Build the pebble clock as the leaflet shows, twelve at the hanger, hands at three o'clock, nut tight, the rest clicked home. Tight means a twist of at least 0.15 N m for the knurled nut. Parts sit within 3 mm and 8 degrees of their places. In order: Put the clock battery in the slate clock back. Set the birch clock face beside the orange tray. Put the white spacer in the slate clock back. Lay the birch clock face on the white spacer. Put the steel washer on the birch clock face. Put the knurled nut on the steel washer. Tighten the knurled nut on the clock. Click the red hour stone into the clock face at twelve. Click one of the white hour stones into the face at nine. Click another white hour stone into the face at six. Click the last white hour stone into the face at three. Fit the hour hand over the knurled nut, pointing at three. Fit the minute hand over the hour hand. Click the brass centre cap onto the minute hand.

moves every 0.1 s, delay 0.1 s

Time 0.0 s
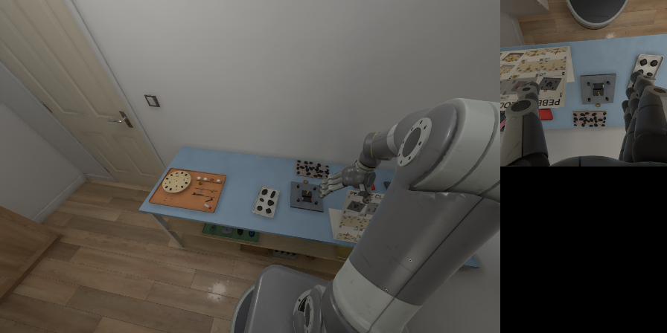C548 R605652355500600500404500528152t500408676i530590678m500590678r470590678e562527286 E517547

hold
B500500502
B500500507
B500500515
B500500522
R499500500 B500500529
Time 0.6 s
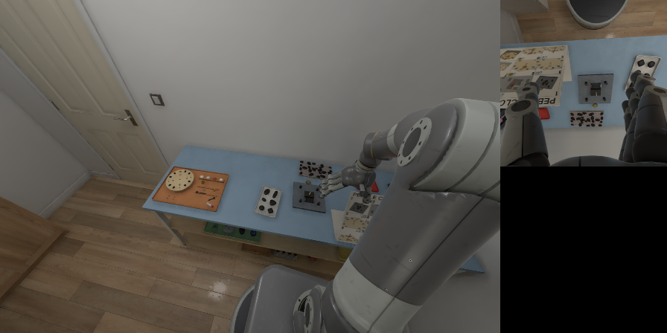C548 R605652355500600500404500528152t500408676i530590678m500590678r470590678e562527286 E517547

B500500536
B500500542
B500500548
R499500500 B500500553
B500500558
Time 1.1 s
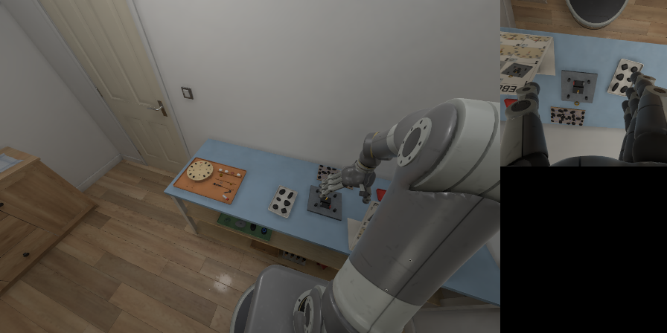C548 R605652355500600500404500528152t500408676i530590678m500590678r470590678e563527285 E517547

B500500563
B500500568
B500500572
B500500575
R500500501 B500500577
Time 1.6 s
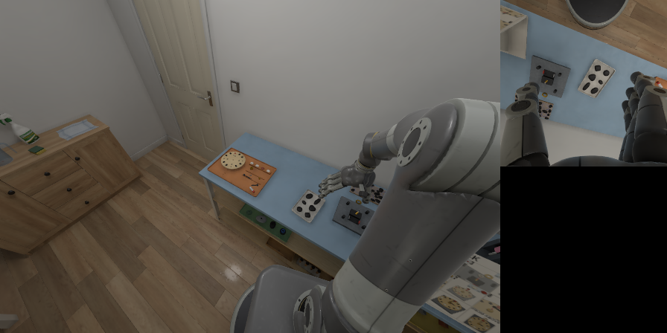C548 R605652355500600500404500528152t500408676i530590678m500590678r470590678e562527286 E517547

B500500579
R499500500 B500500581
B500500582
B500500581
B500500581
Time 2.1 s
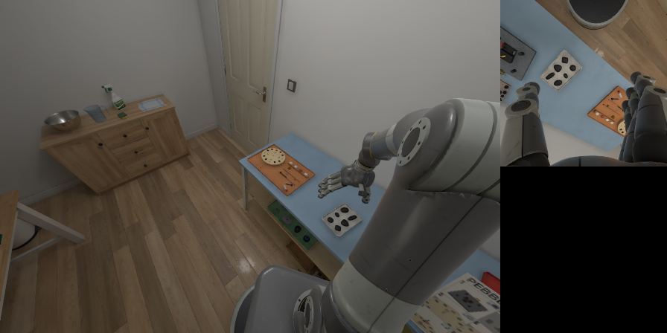C548 R605652355500600500404500528152t500408676i530590678m500590678r470590678e562527286 E517547

B500500580
B500500578
B500500575
B500500572
B500500569
